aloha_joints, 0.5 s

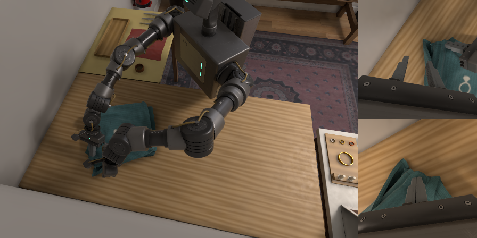R joints 96 -15 -127 33 -33 19 -53, 776 85 61, 48 37 -79, 56 -83 -4, 0. L joints 115 27 -119 75 -52 12 -58, 731 235 170, 46 -19 -87, -38 -93 0, 40. Torso joints 608. Base. Camera 553 583 1016, -22 -40 -89, -85 53 -3
[2.014, 0.467, -2.074, 1.305, -0.904, 0.212, -1.016, 0.36, 1.675, -0.254, -2.216, 0.584, -0.576, 0.336, -0.929, 0.00, 0.608, 0.000, 0.000, 0.000]

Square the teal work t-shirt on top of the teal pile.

[2.014, 0.468, -2.074, 1.305, -0.904, 0.212, -1.016, 0.36, 1.708, -0.259, -2.181, 0.640, -0.637, 0.231, -0.850, 0.36, 0.608, 0.000, 0.000, 0.000]
